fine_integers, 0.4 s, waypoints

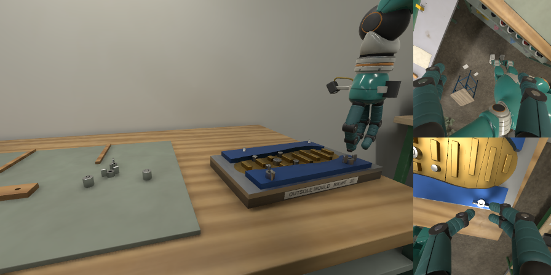R 228 -600 934, 1 -1 -100, -22 -97 1, 24, tips 0 -22 146, 12 20 147, -12 19 146. L 327 330 1317, 0 0 -100, 0 -100 0, 126, tips 0 75 145, 12 -74 147, -12 -74 147. Base. Head -46 16. Camera 173 -67 1066, 67 -69 -28, -72 -70 0
22829,-60024,93369,31079,-3505,122,2431,0,-2181,14579,1151,2013,14681,-1152,1908,14629,32699,33010,131721,31384,14,47,12610,0,7512,14545,1151,-7406,14654,-1152,-7407,14654,0,0,0,-7993,2804

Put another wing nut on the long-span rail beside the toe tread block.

22797,-59980,94913,31104,-3409,118,2238,0,-2004,14573,1151,1955,14669,-1151,1926,14625,32681,32991,131717,31386,13,49,12610,0,7515,14544,1151,-7406,14654,-1152,-7407,14654,3,9,-1,-7992,2801
